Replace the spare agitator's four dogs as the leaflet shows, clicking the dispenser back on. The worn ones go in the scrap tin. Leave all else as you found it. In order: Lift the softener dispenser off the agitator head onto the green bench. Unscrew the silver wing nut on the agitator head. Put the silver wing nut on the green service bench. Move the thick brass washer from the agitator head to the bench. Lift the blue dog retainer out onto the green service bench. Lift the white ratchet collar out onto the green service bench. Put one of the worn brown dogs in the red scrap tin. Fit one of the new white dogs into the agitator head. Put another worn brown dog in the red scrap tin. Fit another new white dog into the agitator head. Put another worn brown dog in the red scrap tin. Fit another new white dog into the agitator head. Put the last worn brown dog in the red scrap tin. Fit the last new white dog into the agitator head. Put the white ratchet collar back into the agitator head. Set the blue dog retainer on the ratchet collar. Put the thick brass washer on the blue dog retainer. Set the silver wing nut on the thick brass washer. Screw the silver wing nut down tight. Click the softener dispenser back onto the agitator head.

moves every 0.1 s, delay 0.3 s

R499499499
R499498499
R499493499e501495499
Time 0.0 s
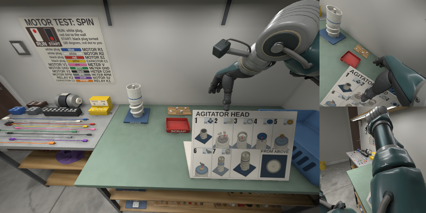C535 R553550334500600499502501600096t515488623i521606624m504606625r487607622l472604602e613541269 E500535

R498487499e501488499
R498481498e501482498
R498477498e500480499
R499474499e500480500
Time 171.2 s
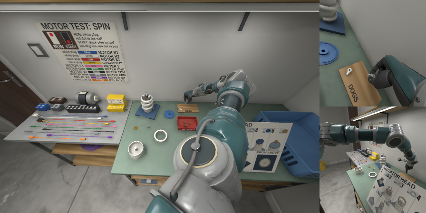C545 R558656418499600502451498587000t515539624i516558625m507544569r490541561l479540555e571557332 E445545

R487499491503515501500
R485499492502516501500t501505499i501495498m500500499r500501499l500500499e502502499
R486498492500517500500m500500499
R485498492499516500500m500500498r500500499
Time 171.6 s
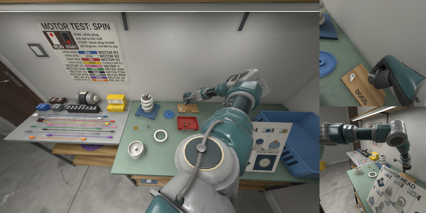C545 R554656414497599513474487596000t515538624i516558625m507544567r490541560l478540554e578555326 E445545

R485499491498516500500l501501499
R485499492497516500500
R485499492496516500500
R484498492496516500500
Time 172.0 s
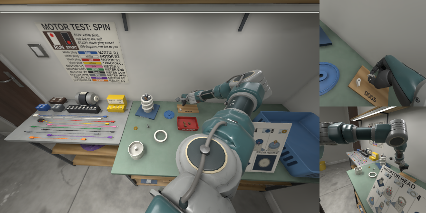C545 R548657411499599513497487599000t515538624i516557625m507544566r490542559l478540554e578555327 E445545

R484498492496516501500
R485498492496516501500
R485499492496515501500
R486499493496515501500
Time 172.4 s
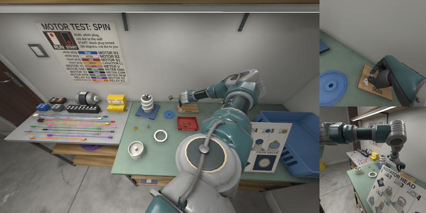C545 R543656408501600508517492598000t515538624i516557625m507544565r490542559l479541553e575555329 E445545

R487499493497514501500
R492498495498509501500
hold
hold
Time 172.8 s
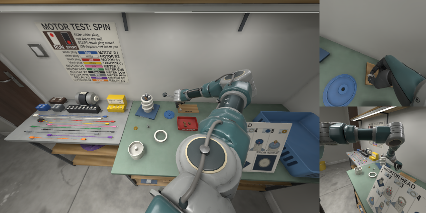C545 R536656405501600501541499591000t515538624i516557625m507544565r490542559l479541553e570557333 E445545

hold
hold
hold
R501500499
